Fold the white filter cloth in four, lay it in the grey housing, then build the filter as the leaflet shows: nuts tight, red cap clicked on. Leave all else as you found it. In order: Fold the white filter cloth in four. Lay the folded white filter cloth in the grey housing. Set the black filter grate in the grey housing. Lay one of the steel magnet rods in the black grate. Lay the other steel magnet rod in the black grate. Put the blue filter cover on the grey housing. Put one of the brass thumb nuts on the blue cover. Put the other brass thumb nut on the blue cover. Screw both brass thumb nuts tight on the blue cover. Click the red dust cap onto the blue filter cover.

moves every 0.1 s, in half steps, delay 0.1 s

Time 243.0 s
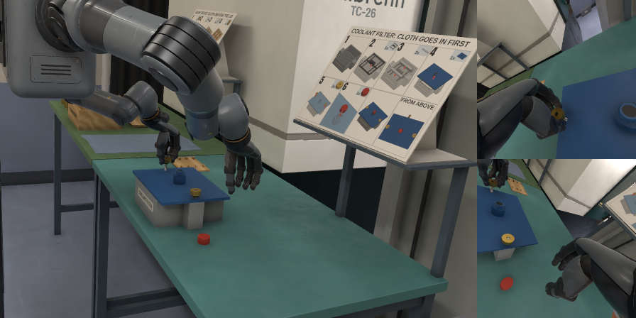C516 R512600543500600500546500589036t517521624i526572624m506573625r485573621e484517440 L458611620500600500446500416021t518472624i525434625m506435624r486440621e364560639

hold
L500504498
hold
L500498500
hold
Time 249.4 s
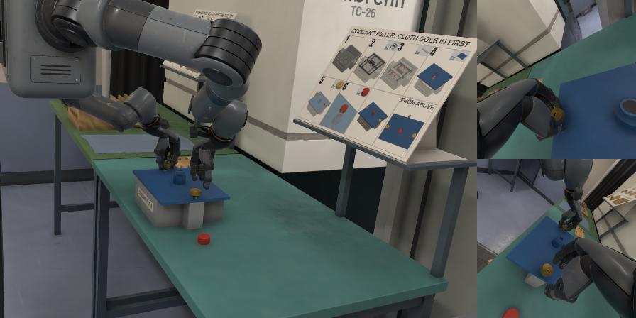C516 R488606567500600500453500588044t517517624i526577624m506577625r485577621e502516468 L458616620500600500446500416021t517473623i525435624m506435624r486440621e363561638

R489502509500488500500
R496500502
R500500500
hold
hold
hold
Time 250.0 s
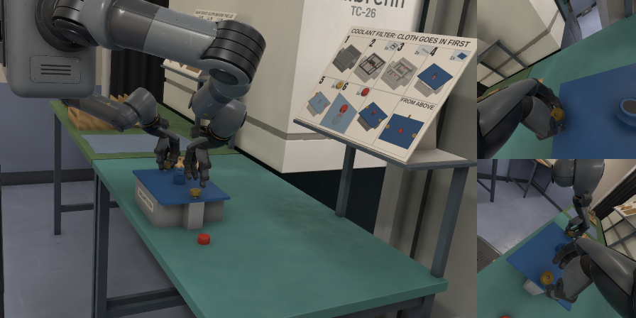C516 R486607568500600500447500585044t517517624i526577624m506577625r485577621e502517470 L458616620500600500446500416021t517473623i525435624m506435624r486440621e363561638

hold
R500518500t500502500m500499500r500497500 Lt501490498i500506499m500503499
R498536500498498502500t501509499i500496500m500498499 Lt500501500i500501500m500501500
R498542498t500502500i500498500m500498500 Li500499500m500499500r500499500
R500538500500494500500t500505500i500498500m500498500 Lt500501500i500499500m500498500r500498500
R502524498500470498500t501512498i500494499m500495499 L500502498t500501500i500498500m500497500r500497500
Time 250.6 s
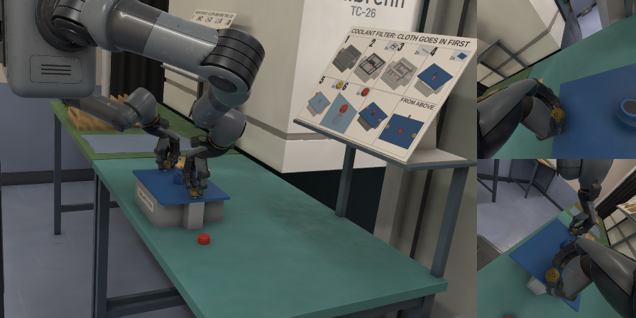C516 R485614568499600499446500584037t517522623i526575624m506575624r485575621e502520472 L458616620500600500446500416024t516475623i525434625m506434624r486440621e363561638

R500508500500440500500t500498500i500499500m500499500 L500504500t500502500i500497500m500497500r500496500
R500498502500420500500 Lt501506500i501493500m500493500r499490500
R500498502500408502500t499491501 Lr499490500
R500498502498402502500e505516582 Lm500496500r499491500
R500498502498400500500t500499500 Lt500501500
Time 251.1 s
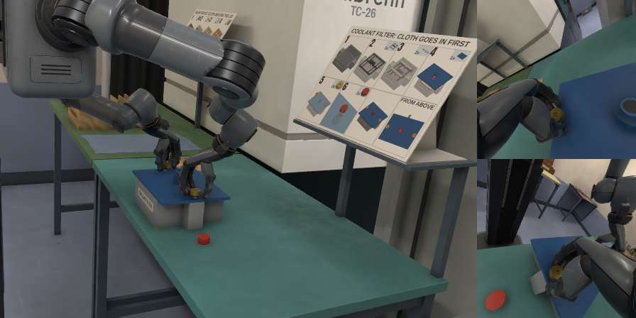C516 R485616568499600500403499526038t517519623i526574624m506574624r485575621e504526488 L458616620500600500446500416038t517480623i526426625m506426624r485428621e363561638

R500496502498398500500
R500498500498398500500e493500587
R502498500500400498500
R502498500498400498500
R502498500498398498500e485492567
